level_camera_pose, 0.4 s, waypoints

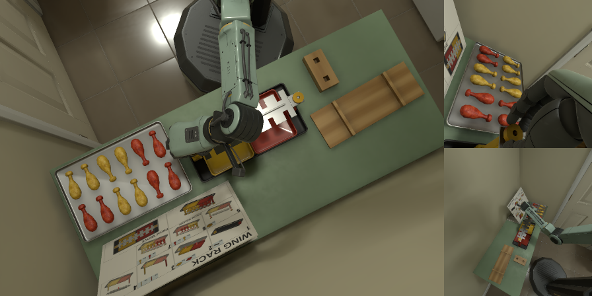R -93 1008 114, 0 100 0, -100 0 -7, 23, tips 20 33 149, 32 75 151, 8 76 151, -14 51 67. Base. Camera 2028, -1 99 12, 100 1 0
R477752278500600500400500493023t500500500i500500500m500500500r500500500 B500500500

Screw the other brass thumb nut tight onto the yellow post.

R477752279500600500417500445030t500495500i500503500m500505500r500499501
